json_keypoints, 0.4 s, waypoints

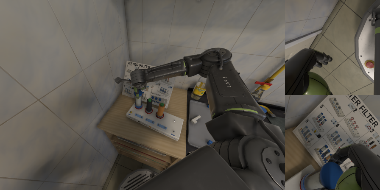R 524 -201 1001, 0 0 -100, 89 -46 0, 49, tips 16 13 124, 25 76 126, 7 78 126, -10 42 57, -22 41 52. L 28 257 487, -76 -24 -61, -38 -59 71, 96, tips 15 12 123, 21 -106 124, 4 -106 125, -13 -107 122, -28 -104 102. Base. Head -25 45. Camera 98 -34 1445, 64 -30 -71, -42 -91 0
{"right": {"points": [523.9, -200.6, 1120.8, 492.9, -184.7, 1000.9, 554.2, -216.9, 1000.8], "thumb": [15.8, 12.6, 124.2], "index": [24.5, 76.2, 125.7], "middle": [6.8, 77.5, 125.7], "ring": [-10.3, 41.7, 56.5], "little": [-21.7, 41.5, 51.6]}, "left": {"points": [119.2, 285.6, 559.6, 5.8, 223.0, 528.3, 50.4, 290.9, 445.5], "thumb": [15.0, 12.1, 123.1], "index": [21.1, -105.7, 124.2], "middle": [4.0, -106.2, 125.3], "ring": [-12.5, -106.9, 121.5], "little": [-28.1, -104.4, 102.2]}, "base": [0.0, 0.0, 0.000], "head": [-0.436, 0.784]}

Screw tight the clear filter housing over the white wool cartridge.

{"right": {"points": [521.4, -200.9, 1121.9, 514.2, -176.6, 1001.4, 527.3, -229.7, 1002.3], "thumb": [14.1, 22.8, 123.3], "index": [23.1, 67.3, 124.4], "middle": [5.7, 69.5, 123.5], "ring": [-10.2, 42.4, 55.9], "little": [-21.1, 41.2, 51.7]}, "left": {"points": [119.0, 285.7, 559.8, 5.6, 223.1, 528.3, 50.3, 291.1, 445.6]}, "base": [-0.1, 0.1, 0.001], "head": [-0.434, 0.785]}
